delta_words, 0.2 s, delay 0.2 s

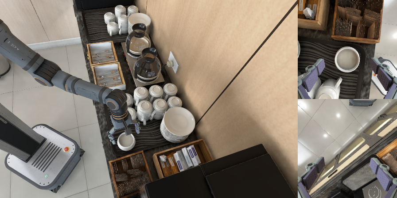R -234 682 -114, 0 100 0, 45 0 89, 106. L -25 828 276, 17 93 -33, -89 0 -45, 106. Camera 943, 8 86 50, 100 -10 0

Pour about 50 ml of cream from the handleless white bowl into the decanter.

R right 0 tipaway 0 open 1 L right 2 down 53 near 1
